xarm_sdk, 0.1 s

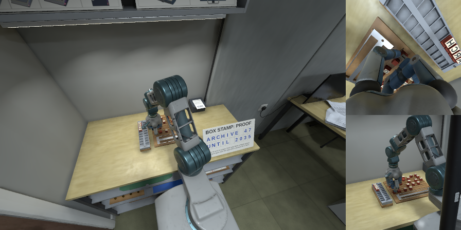R 576 132 46, 0 0 -100, 100 1 0, 26, tips 0 -22 157, -23 0 97, 0 23 157, 15 0 129. Base. Camera 19 143 752, 68 -17 -71, -24 -97 0
arm.set_servo_cartesian([575.6, 132.3, 45.8, -180.0, -0.1, 90.6])
arm.set_gripper_position(137)
arm.move_thumb(0.0, -22.3, 157.4)
arm.move_index(-22.8, 0.0, 96.8)
arm.move_middle(0.0, 22.5, 157.3)
arm.move_ring(14.9, 0.0, 128.5)
base.move(0.0, 0.0, 0.0)

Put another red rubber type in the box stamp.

arm.set_servo_cartesian([575.6, 132.4, 34.7, -180.1, -0.1, 90.8])
arm.move_thumb(0.0, -22.8, 157.1)
arm.move_index(-23.5, 0.0, 98.4)
arm.move_middle(0.0, 22.7, 157.7)
arm.move_ring(18.1, 0.0, 125.5)
